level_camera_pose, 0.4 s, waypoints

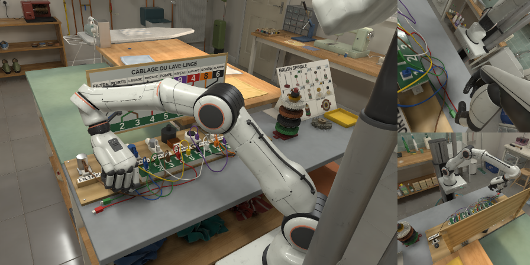R -222 656 725, -17 98 -6, 84 12 -54, 12, tips 24 43 154, 25 91 157, 9 62 105, -14 57 93, -30 55 84. Base. Camera 727, 3 51 86, 100 -6 0
R444664431483598494584512446012t500500500i500500500m500500500r500500500l500500500 B500500500

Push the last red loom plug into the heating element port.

R430673421460590485561514422012t499500500l500500499
